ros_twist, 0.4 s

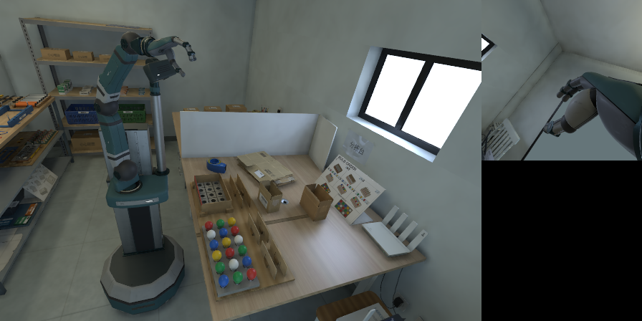R 320 302 1623, 50 61 -62, 47 41 78, 58, tips 15 6 125, 24 78 126, 6 80 125. Base. Camera 1188 230 1761, -81 29 -51, 28 96 10

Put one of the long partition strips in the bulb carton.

twist: {linear: {x: 0.025, y: 0.180, z: -0.162}, angular: {x: -0.17, y: 0.12, z: 0.22}}
gripper: {position: 0.030}
thumb: {thumb_x: 0.000, thumb_y: 0.031, thumb_z: 0.000}
index: {index_x: 0.000, index_y: -0.023, index_z: 0.000}
middle: {middle_x: 0.000, middle_y: -0.019, middle_z: 0.000}
cmd_vel: {linear: {x: 0.000, y: 0.000}, angular: {z: 0.000}}
